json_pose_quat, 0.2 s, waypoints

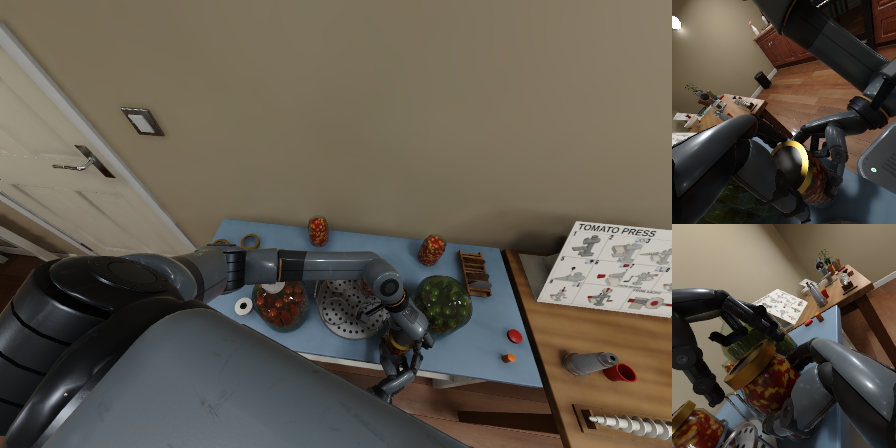R 327 -70 59, 91 36 -22, 37 -93 0, 70, tips 17 4 124, 28 91 125, 6 90 125, -14 43 56. L 334 -68 127, 0 0 -100, 19 98 0, 89, tips 17 7 124, 28 -97 126, 6 -100 125, -13 -40 66. Base. Head 25 53. Camera 117 31 834, 55 25 -80, 42 -91 0
{"right": {"position": [0.327, -0.070, 0.059], "rotation": [0.118, -0.766, -0.148, -0.615], "gripper": 0.070, "thumb": [0.017, 0.004, 0.124], "index": [0.028, 0.091, 0.125], "middle": [0.006, 0.090, 0.125], "ring": [-0.014, 0.043, 0.056]}, "left": {"position": [0.334, -0.068, 0.127], "rotation": [0.001, -0.094, -0.996, 0.002], "gripper": 0.089, "thumb": [0.017, 0.007, 0.124], "index": [0.028, -0.097, 0.126], "middle": [0.006, -0.100, 0.125], "ring": [-0.013, -0.040, 0.066]}, "base": [0.000, 0.000, 0.000], "head": [0.435, 0.926]}

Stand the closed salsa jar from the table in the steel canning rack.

{"right": {"gripper": 0.055, "thumb": [0.020, 0.042, 0.117], "index": [0.027, 0.072, 0.124], "middle": [0.006, 0.070, 0.121], "ring": [-0.013, 0.043, 0.056]}, "left": {"position": [0.334, -0.069, 0.128], "rotation": [-0.001, -0.092, -0.996, 0.005], "thumb": [0.017, 0.008, 0.124], "index": [0.029, -0.101, 0.125], "middle": [0.006, -0.101, 0.125], "ring": [-0.013, -0.041, 0.066]}}
